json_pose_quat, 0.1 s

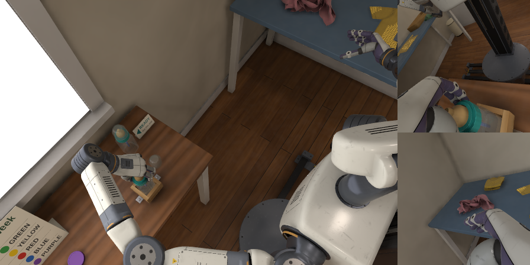R 249 -548 289, 86 17 -48, 19 -98 1, 96, tips 15 -12 123, 21 106 124, 4 106 125, -13 107 122, -28 104 102. L 584 245 142, 1 -1 -100, 71 70 0, 46, tips 15 -16 124, 24 -76 125, 6 -77 125, -10 -43 56, -22 -42 51. Base. Camera 214 330 1083, 29 -33 -90, -80 -60 -5
{"right": {"position": [0.249, -0.548, 0.289], "rotation": [0.047, -0.856, -0.085, -0.507], "gripper": 0.096, "thumb": [0.015, -0.012, 0.123], "index": [0.021, 0.106, 0.124], "middle": [0.004, 0.106, 0.125], "ring": [-0.013, 0.107, 0.122], "little": [-0.028, 0.104, 0.102]}, "left": {"position": [0.584, 0.245, 0.142], "rotation": [0.007, 0.385, 0.923, -0.001], "gripper": 0.046, "thumb": [0.015, -0.016, 0.124], "index": [0.024, -0.076, 0.125], "middle": [0.006, -0.077, 0.125], "ring": [-0.010, -0.043, 0.056], "little": [-0.022, -0.042, 0.051]}, "base": [0.000, 0.000, 0.000]}

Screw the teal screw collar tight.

{"right": {"position": [0.250, -0.549, 0.288]}, "left": {"position": [0.584, 0.244, 0.142], "rotation": [0.007, 0.491, 0.871, -0.002], "gripper": 0.031, "thumb": [0.012, -0.035, 0.121], "index": [0.023, -0.066, 0.124], "middle": [0.006, -0.067, 0.122]}}
